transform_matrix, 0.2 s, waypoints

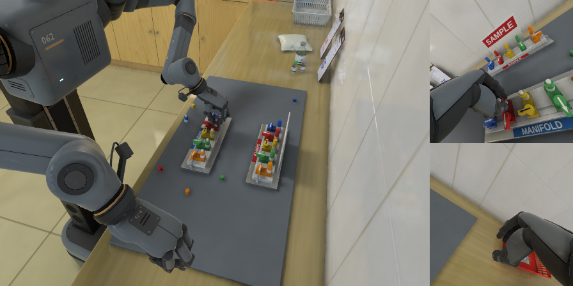R 610 -352 251, 1 1 -100, 100 3 1, 28, tips 17 24 123, 25 68 125, 6 69 124, -13 40 67. L 456 216 74, 0 1 -100, -93 -36 0, 5, tips 16 -37 123, 24 -56 124, 6 -59 124, -13 -41 58. Base. Camera 786 -546 755, -29 66 -69, 92 40 0
right matrix: -0.032 0.999 0.009 0.610 0.999 0.032 0.007 -0.352 0.007 0.009 -1.000 0.251; gripper: 0.028; thumb: 0.017 0.024 0.123; index: 0.025 0.068 0.125; middle: 0.006 0.069 0.124; ring: -0.013 0.040 0.067
left matrix: 0.363 -0.932 -0.001 0.456 -0.932 -0.363 0.008 0.216 -0.008 -0.002 -1.000 0.074; gripper: 0.005; thumb: 0.016 -0.037 0.123; index: 0.024 -0.056 0.124; middle: 0.006 -0.059 0.124; ring: -0.013 -0.041 0.058
base: 0.000 0.000 0.000

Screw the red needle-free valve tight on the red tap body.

right matrix: -0.032 0.999 0.008 0.611 0.999 0.032 0.007 -0.352 0.007 0.008 -1.000 0.251; ring: -0.013 0.040 0.066
left matrix: -0.397 -0.918 0.003 0.458 -0.918 0.397 0.006 0.216 -0.007 0.000 -1.000 0.074; gripper: 0.000; thumb: 0.020 -0.064 0.111; index: 0.024 -0.043 0.118; middle: 0.006 -0.045 0.117
